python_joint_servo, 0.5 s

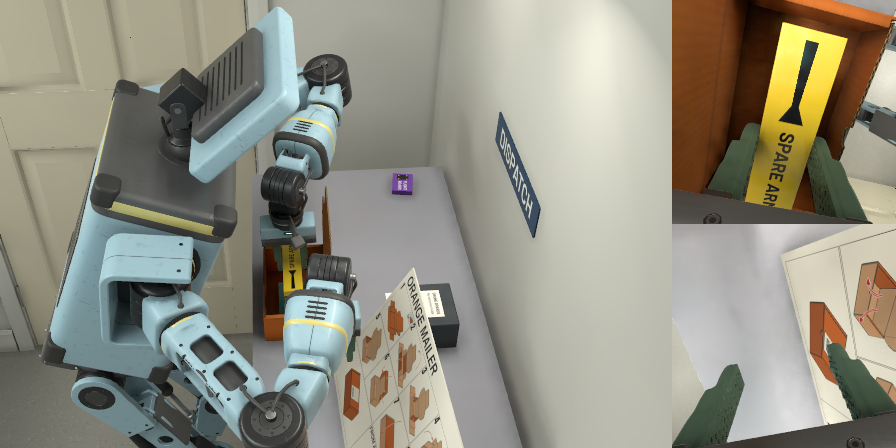R joints 105 61 -77 138 92 -97 -14, 339 -240 985, -1 0 -100, 100 0 -1, 68. L joints 124 15 -98 133 92 -81 27, 280 26 973, 5 1 -100, -100 0 -5, 39. Torso joints 440. Base. Camera 267 -1266 2200, 6 75 -65, 100 -8 0
right.servo_j([1.829, 1.068, -1.350, 2.407, 1.605, -1.689, -0.240])
right.gripper.move(0.068)
left.servo_j([2.165, 0.260, -1.706, 2.313, 1.613, -1.409, 0.464])
left.gripper.move(0.039)
torso.move(0.440)
base.move(0.000, 0.000, 0.000)

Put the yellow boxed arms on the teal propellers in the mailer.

right.servo_j([1.830, 1.068, -1.350, 2.405, 1.605, -1.689, -0.241])
left.servo_j([2.115, 0.244, -1.774, 2.310, 1.520, -1.380, 0.486])
left.gripper.move(0.036)
